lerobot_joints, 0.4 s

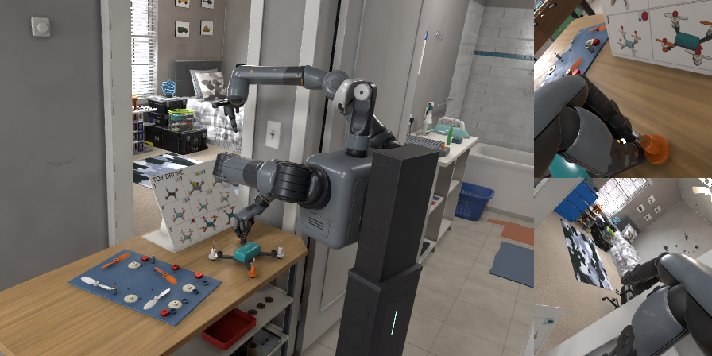R joints 142 21 -133 58 -75 70 -110, 685 -26 470, 24 -36 -90, 86 -36 37, 96, tips 17 -13 122, 29 106 123, 6 107 125, -18 107 121. L joints 82 19 -93 70 -111 99 -33, 516 15 57, 2 0 -100, -22 -98 -1, 3, tips 17 -35 123, 24 -52 124, 6 -58 124, -14 -42 57. Torso joints 633. Base. Camera -689 1024 828, 70 -64 -32, -65 -75 8
{"right_j1.pos": 141.5, "right_j2.pos": 21.4, "right_j3.pos": -133.5, "right_j4.pos": 58.1, "right_j5.pos": -75.5, "right_j6.pos": 70.5, "right_j7.pos": -110.2, "right_grip.pos": 100, "right_thumb_x.pos": 16.9, "right_thumb_y.pos": -12.7, "right_thumb_z.pos": 121.9, "right_index_x.pos": 29.1, "right_index_y.pos": 106.0, "right_index_z.pos": 123.5, "right_middle_x.pos": 5.6, "right_middle_y.pos": 107.0, "right_middle_z.pos": 124.6, "right_ring_x.pos": -18.0, "right_ring_y.pos": 106.8, "right_ring_z.pos": 121.1, "left_j1.pos": 82.3, "left_j2.pos": 18.9, "left_j3.pos": -93.5, "left_j4.pos": 69.8, "left_j5.pos": -111.2, "left_j6.pos": 98.7, "left_j7.pos": -32.7, "left_grip.pos": 4, "left_thumb_x.pos": 17.5, "left_thumb_y.pos": -35.1, "left_thumb_z.pos": 123.0, "left_index_x.pos": 23.9, "left_index_y.pos": -52.0, "left_index_z.pos": 124.0, "left_middle_x.pos": 5.6, "left_middle_y.pos": -58.0, "left_middle_z.pos": 124.5, "left_ring_x.pos": -13.5, "left_ring_y.pos": -42.3, "left_ring_z.pos": 56.8, "t1.pos": 633.1, "forward.pos": 0.0, "left.pos": 0.0, "turn_left.pos": 0.0}

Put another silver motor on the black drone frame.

{"right_j1.pos": 141.5, "right_j2.pos": 21.4, "right_j3.pos": -133.5, "right_j4.pos": 58.1, "right_j5.pos": -75.5, "right_j6.pos": 70.5, "right_j7.pos": -110.2, "right_grip.pos": 100, "right_thumb_x.pos": 16.8, "right_thumb_y.pos": -12.7, "right_thumb_z.pos": 121.9, "right_index_x.pos": 29.1, "right_index_y.pos": 105.9, "right_index_z.pos": 123.5, "right_middle_x.pos": 5.6, "right_middle_y.pos": 107.0, "right_middle_z.pos": 124.6, "right_ring_x.pos": -18.0, "right_ring_y.pos": 106.8, "right_ring_z.pos": 121.1, "left_j1.pos": 81.7, "left_j2.pos": 18.0, "left_j3.pos": -93.8, "left_j4.pos": 68.3, "left_j5.pos": -111.6, "left_j6.pos": 98.1, "left_j7.pos": -32.9, "left_grip.pos": 0, "left_thumb_x.pos": 16.5, "left_thumb_y.pos": -43.1, "left_thumb_z.pos": 121.0, "left_index_x.pos": 24.0, "left_index_y.pos": -48.8, "left_index_z.pos": 122.9, "left_middle_x.pos": 5.6, "left_middle_y.pos": -51.0, "left_middle_z.pos": 121.5, "left_ring_x.pos": -13.4, "left_ring_y.pos": -42.4, "left_ring_z.pos": 56.8, "t1.pos": 633.1, "forward.pos": 0.0, "left.pos": 0.0, "turn_left.pos": 0.0}
